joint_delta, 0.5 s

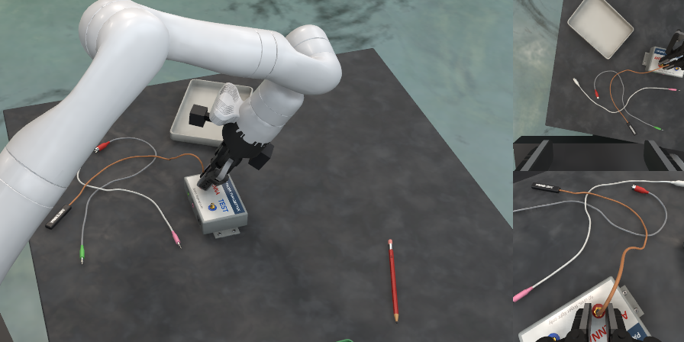R joints 11 49 14 64 -31 92 -37, 551 -173 910, -37 34 -86, 68 73 0, 15. L joints 32 27 -8 46 4 106 142, 458 39 1180, 0 0 -100, 0 -100 0, 85. Camera 36 -1129 1903, 40 63 -67, 86 -51 4

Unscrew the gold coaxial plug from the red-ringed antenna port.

R498408540697394333354500 L501500500500501500500500
